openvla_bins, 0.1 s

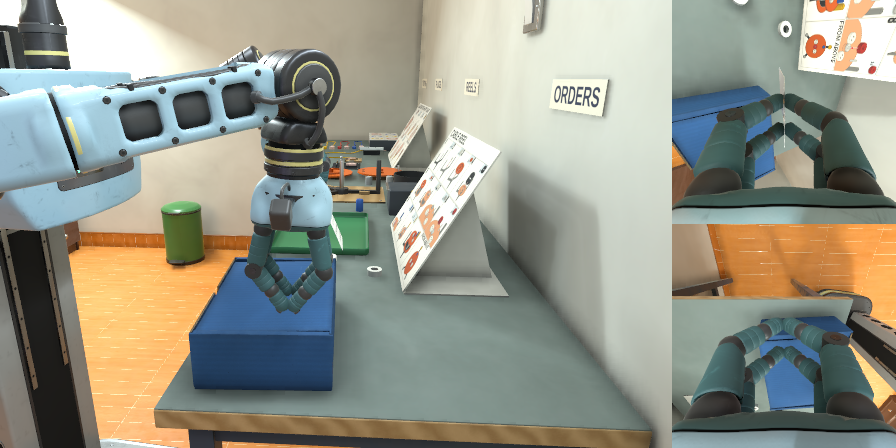R -51 76 524, -6 95 29, -100 -6 2, 0, tips 19 -7 130, 19 6 130, -19 7 130, -19 -7 131. L -33 -56 813, 49 83 25, 87 -47 -17, 0, tips 19 6 130, 19 -6 129, -19 -5 130, -19 7 130. Base. Camera 379, 1 -96 -29

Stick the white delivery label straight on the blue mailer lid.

128 128 128 128 128 128 0 128 128 128 128 128 128 128 128 128 128 128 128 122 134 109 128 128 128 0 128 128 128 128 128 128 128 128 128 128 128 128 128 128 128
